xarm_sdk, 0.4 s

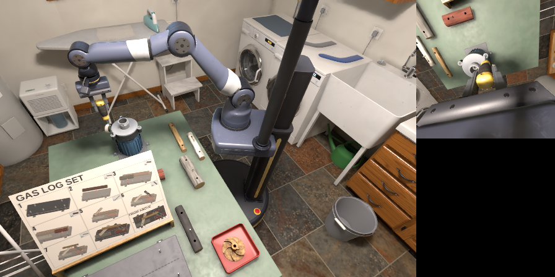R 638 157 1124, 0 1 -100, 88 48 0, 31. Base. Camera 198 848 1724, 0 -68 -74, -100 -4 5
arm.set_servo_cartesian([637.8, 157.2, 1124.4, 179.8, -0.3, 118.9])
arm.set_gripper_position(240)
base.move(0.0, 0.0, 0.0)

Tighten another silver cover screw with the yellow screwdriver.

arm.set_servo_cartesian([639.8, 157.3, 1122.5, 179.9, -0.3, 92.8])
arm.set_gripper_position(167)
